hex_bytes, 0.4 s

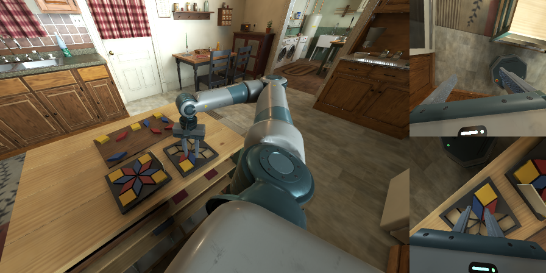R -62 493 440, 0 100 0, -99 0 13, 41. L -506 284 -289, 0 100 0, 52 0 85, 128. Base. Head -59 41. Camera 542, 0 66 75, 100 0 0

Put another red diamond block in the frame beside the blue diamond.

5FA9887128008019369EF800800800800800800000800800800800800
